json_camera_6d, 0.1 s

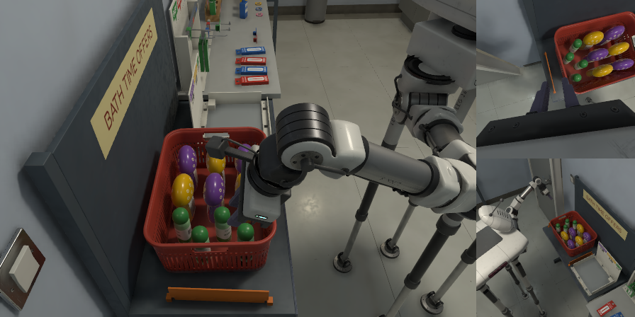R -4 90 586, -37 52 77, 7 -81 58, 25. Base. Camera 839, -2 -73 -68
{"arm": {"position": [-0.004, 0.090, 0.586], "rotation": [-0.925, -0.268, -0.268, 0.067, -0.812, 0.580], "gripper": 0.025}, "base": [0.000, 0.000, 0.000]}

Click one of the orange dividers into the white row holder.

{"arm": {"position": [-0.004, 0.137, 0.626], "rotation": [-0.924, -0.269, -0.273, 0.062, -0.808, 0.586], "gripper": 0.025}, "base": [0.000, 0.000, 0.000]}
